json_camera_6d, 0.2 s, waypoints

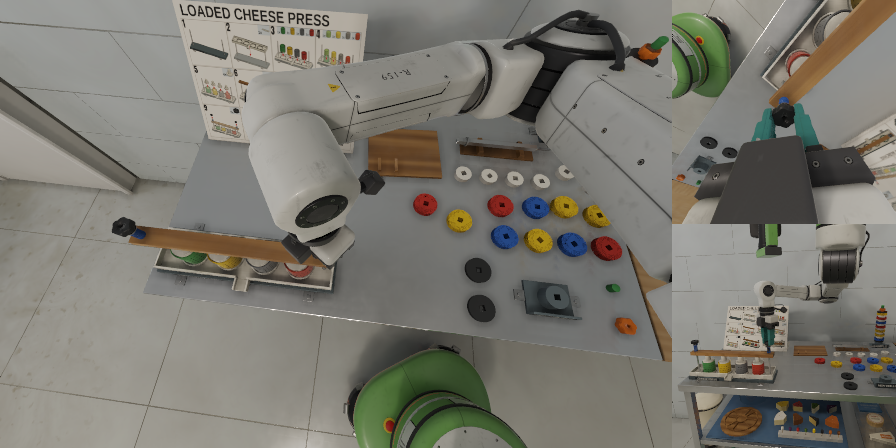R -26 42 416, 0 36 93, -73 -64 24, 30. Base. Head -24 69. Camera 583, 0 -36 -93
{"arm": {"position": [-0.026, 0.042, 0.416], "rotation": [-0.687, 0.676, -0.264, -0.726, -0.642, 0.245], "gripper": 0.030}, "base": [0.000, 0.000, 0.000], "head": [-0.419, 1.200]}

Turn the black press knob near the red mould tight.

{"arm": {"position": [-0.026, 0.042, 0.417], "rotation": [-0.685, 0.678, -0.265, -0.728, -0.640, 0.244], "gripper": 0.042}, "base": [0.000, 0.000, 0.000], "head": [-0.418, 1.199]}
